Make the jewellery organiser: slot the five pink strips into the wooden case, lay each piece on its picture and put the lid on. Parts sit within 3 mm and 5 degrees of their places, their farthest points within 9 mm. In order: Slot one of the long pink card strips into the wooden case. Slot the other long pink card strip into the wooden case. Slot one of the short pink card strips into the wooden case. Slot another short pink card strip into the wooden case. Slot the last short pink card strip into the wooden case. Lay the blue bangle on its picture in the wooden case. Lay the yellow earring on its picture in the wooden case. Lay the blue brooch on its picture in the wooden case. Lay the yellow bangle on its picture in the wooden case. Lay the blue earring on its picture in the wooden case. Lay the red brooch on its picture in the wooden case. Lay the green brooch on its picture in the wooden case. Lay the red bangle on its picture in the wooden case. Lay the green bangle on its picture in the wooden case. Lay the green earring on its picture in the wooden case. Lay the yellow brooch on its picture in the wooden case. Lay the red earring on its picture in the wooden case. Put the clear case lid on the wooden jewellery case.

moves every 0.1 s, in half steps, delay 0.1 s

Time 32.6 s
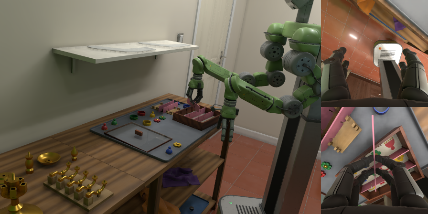C519 R572638695499600500595501530000t518493646i518507646m482507646r482494646e646594690 L598642588500600500505500600126t518574647i518426647m482426647r482574647e672599590

R542500489500460500500e533516495
R538500488500460500500e531520495 Le498502500
R537498488500460498500e529510497
R538500488500462498500e531510497 Le500498500
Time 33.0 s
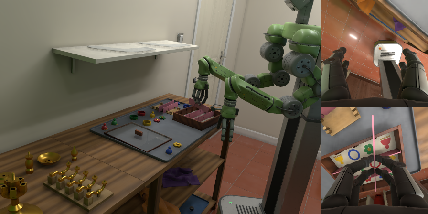C519 R580638693499600500583501556000t518493646i518507646m482507646r482494646e654597689 L598642588500600500505500600126t518574647i518426647m482426647r482574647e672600590

R544500489500464500500
R544500491500468500500
R536498494500476498500
R523500496500486498500
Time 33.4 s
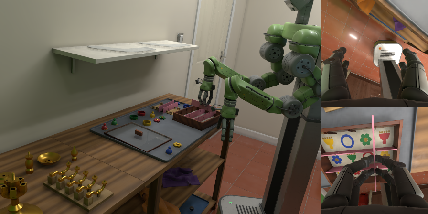C519 R588638691499600501567500575000t518493646i518507646m482507646r482494646e662598689 L598642588500600500505500600126t518574647i518426647m482426647r482574647e672599590

R511500498
hold
hold
hold
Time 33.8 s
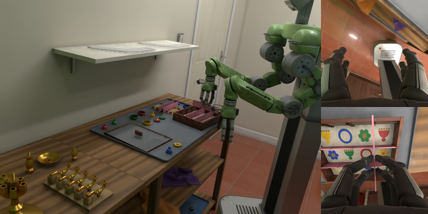C519 R590638690500600501564500577000t518493646i518507646m482507646r482494646e664597689 L598642588500600500505500600126t518574647i518426647m482426647r482574647e672599590

R504500501501502504500
R504502501503502507500
R504506499503502509500
R504508499503500507500
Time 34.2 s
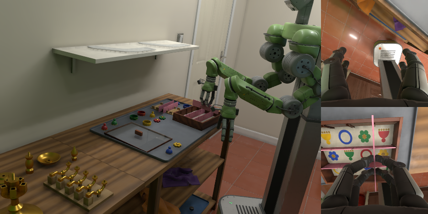C519 R590638690497600502564501577000t518493646i518507646m482507646r482494646e665598689 L598642588500600500505500600126t518574647i518426647m482426647r482574647e672599590

R507510497
R507508495
R502510498498500498500
R500512500495500495500
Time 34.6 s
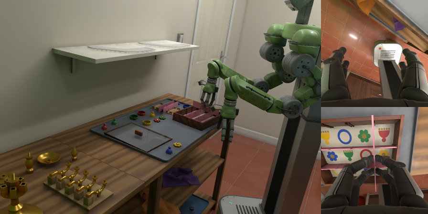C519 R591640690495600503564501577000t518493646i518507646m482507646r482494646e668601688 L598642588500600500505500600126t518574647i518426647m482426647r482574647e672599590

R500518502495500493500
R500524502497500495500
R500528502496500497500
R500530500498500498500i500480489r500518491
